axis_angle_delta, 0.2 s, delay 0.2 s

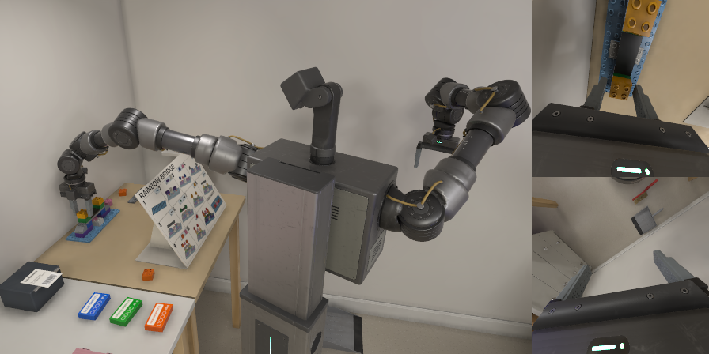R 563 -205 278, 0 0 -100, 0 100 0, 110. L -165 844 87, 0 0 -100, 43 -90 0, 47. Base. Camera -767 -365 833, 75 49 -45, 56 -83 1

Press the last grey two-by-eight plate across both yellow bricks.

right position: 0.0 0.0 0.0
left position: 3.8 0.8 4.1; rotation: 0.46 -0.89 0.03 2.0
base: 0.0 0.0 0.0
